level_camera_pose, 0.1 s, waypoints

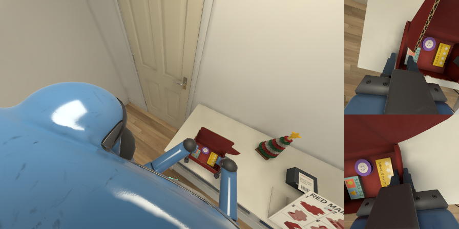R 348 857 214, 21 92 32, 84 -1 -54, 13. L 134 802 308, 18 93 33, 87 0 -49, 34. Base. Camera 912, 0 80 60, 100 0 0
R587714303521592532584499446013 L534700327518593533587500451034 B500500500

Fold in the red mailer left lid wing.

R587716303520593531584500446000 L534700327518593532587500451034 B500499500
